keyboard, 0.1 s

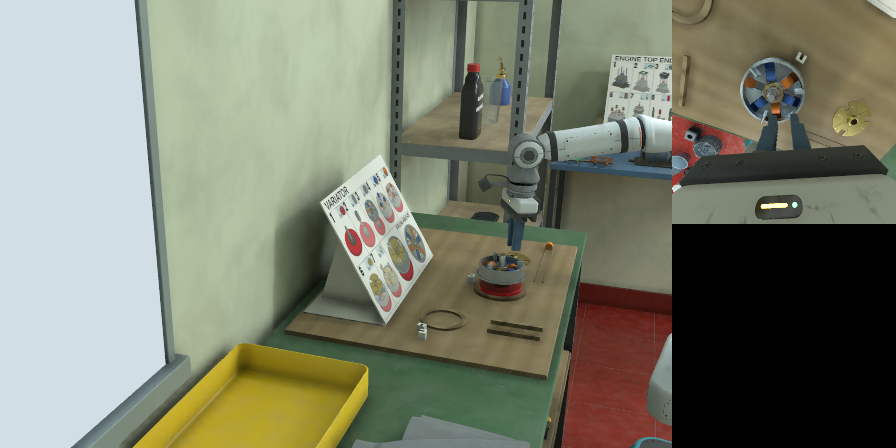R 417 674 1735, -4 100 1, -14 -2 99, 18. Base. Camera 799, 0 34 94, 100 0 0

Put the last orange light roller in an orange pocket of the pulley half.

> d14 f2 w19 i1 e2 j3 z9
